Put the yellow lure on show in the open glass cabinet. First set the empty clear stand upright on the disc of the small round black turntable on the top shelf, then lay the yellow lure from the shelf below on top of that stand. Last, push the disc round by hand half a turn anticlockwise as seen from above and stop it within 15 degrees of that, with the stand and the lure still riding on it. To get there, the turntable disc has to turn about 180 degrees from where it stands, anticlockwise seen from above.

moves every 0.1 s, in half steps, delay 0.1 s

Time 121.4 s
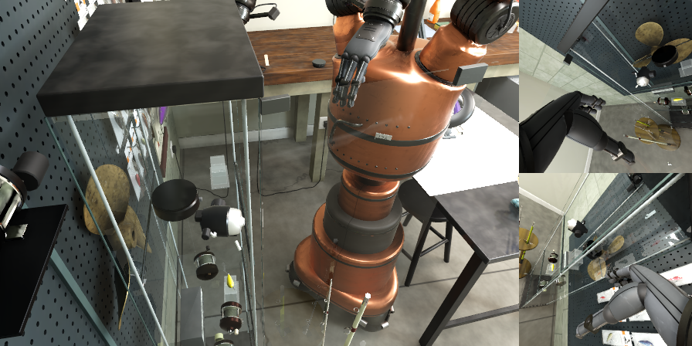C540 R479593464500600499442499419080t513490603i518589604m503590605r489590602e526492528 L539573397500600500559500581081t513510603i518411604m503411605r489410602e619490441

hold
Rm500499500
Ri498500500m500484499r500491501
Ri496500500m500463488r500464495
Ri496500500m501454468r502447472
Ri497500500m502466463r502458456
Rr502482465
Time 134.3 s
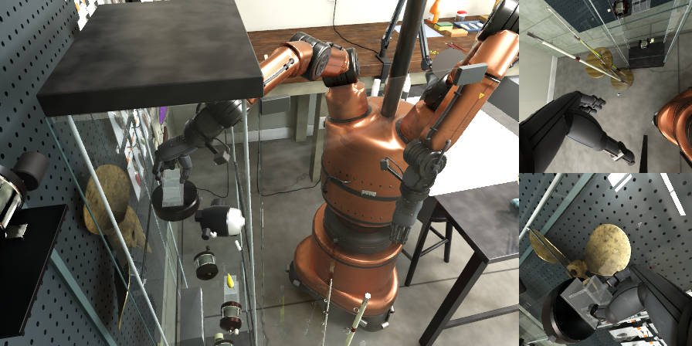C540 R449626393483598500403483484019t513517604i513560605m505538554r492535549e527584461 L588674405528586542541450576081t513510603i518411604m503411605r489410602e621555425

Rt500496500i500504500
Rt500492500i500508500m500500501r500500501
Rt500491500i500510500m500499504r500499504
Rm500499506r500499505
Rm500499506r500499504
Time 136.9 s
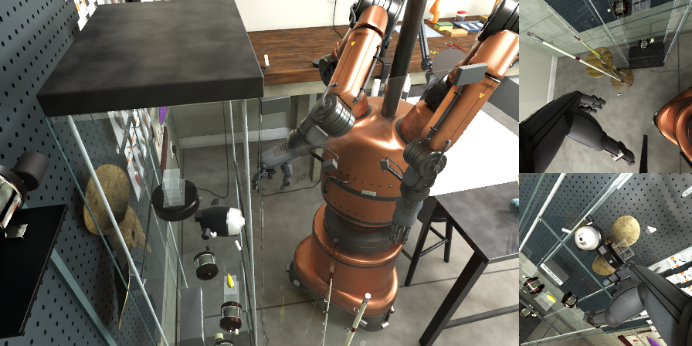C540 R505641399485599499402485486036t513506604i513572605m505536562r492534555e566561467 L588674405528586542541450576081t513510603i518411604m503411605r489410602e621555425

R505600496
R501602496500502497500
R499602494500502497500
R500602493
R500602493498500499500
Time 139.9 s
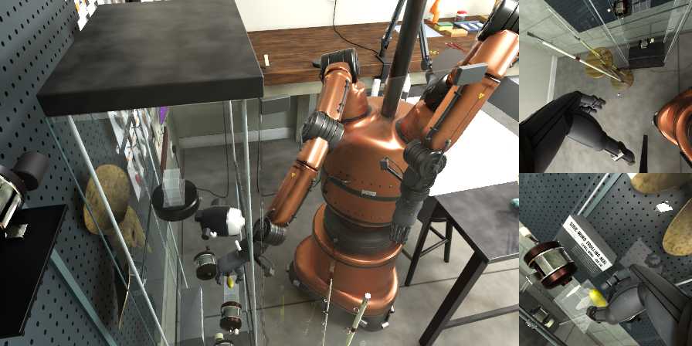C540 R474725392492599494402491485022t513514605i513561605m505536562r492534555e539632447 L588674405528586542541450576081t513510603i518411604m503411605r489410602e621555425

Rt500504500i500496500
Rt500499500i500496500
Ri500496500
Ri500496500
Ri500495500
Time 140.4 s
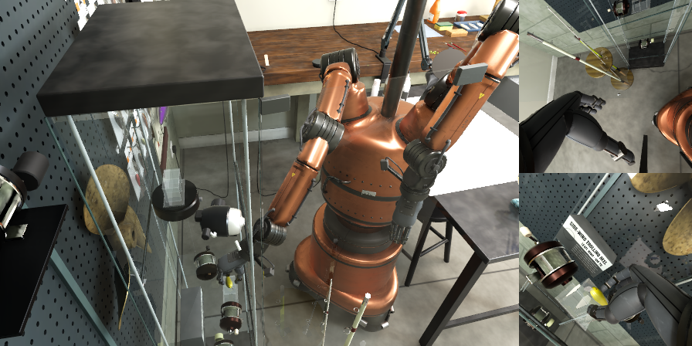C540 R474725393492599494402491485017t513515605i513555605m505536562r492534555e539632447 L588674405528586542541450576081t513510603i518411604m503411605r489410602e621555425

Ri500495500
Ri500495500
Ri501495500
Ri501495500
Ri501494500
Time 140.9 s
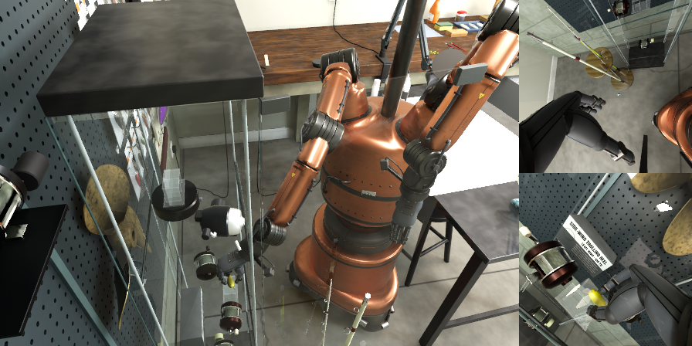C540 R474725393492599494402491485015t513515605i514548606m505536562r492534555e539632447 L588674405528586542541450576081t513510603i518411604m503411605r489410602e621555425

Rt499502500
R500500500t500508499i501494498
Rt500510499i501493498m500500497r500500498
hold
Rr500500498
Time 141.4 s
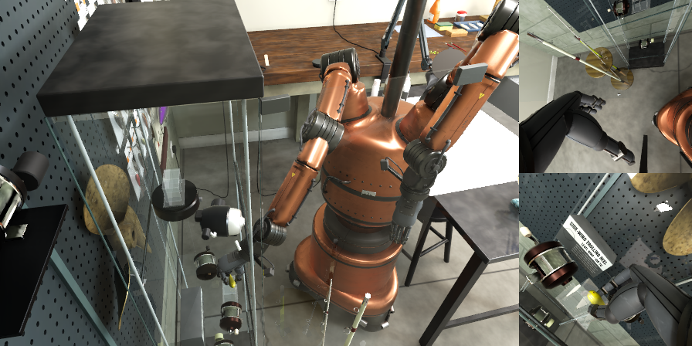C540 R474725392492599494402491485010t512518604i514544606m505537560r492534554e539632447 L588674405528586542541450576081t513510603i518411604m503411605r489410602e621555425

Ri501493497m500500497r500500498
R500496500i501494498r500500498
R500486500
R504472501m500500498r500501498
R519460504
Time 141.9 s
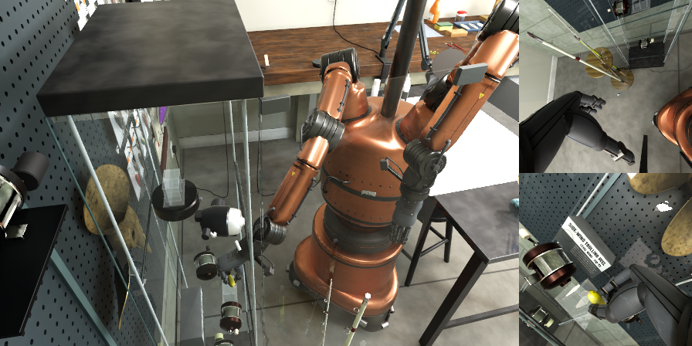C540 R474723393492600494402491485009t512518605i515544606m505537557r492534551e539631447 L588674405528586542541450576081t513510603i518411604m503411605r489410602e621555425

R539454508
R565454513499500502500e569434483 Le500500500
R583454515
R586444518500500503500
R576430518
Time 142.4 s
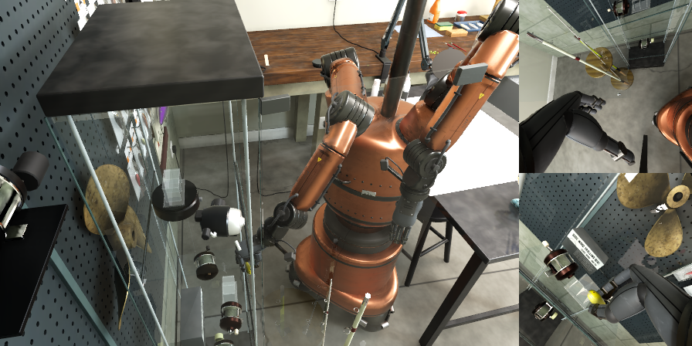C540 R490711396491599494402490484009t512518605i515544606m505537555r492535550e555615443 L588674405528586542541450576081t513510603i518411604m503411605r489410602e621555425

R558416515499502502500
R539404511499502502500
R524396508500500503500
R513394507
R505394506502500501500
